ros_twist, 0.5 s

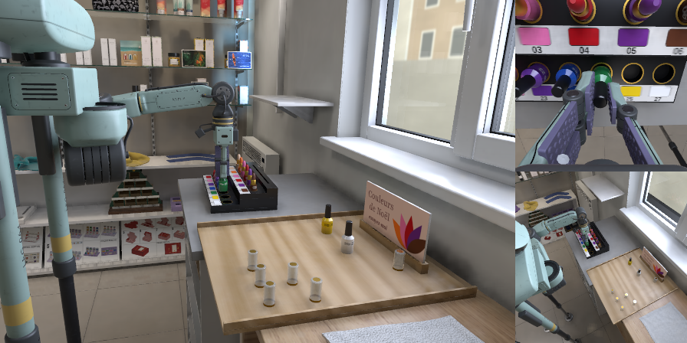R 529 356 95, 0 0 -100, 1 -100 0, 14. Base. Camera 390 -801 402, 21 95 -25, 98 -21 2

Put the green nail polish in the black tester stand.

twist: {linear: {x: 0.001, y: -0.001, z: -0.021}, angular: {x: 0.00, y: 0.00, z: 0.00}}
gripper: {position: 0.010}
cmd_vel: {linear: {x: 0.000, y: 0.000}, angular: {z: 0.000}}
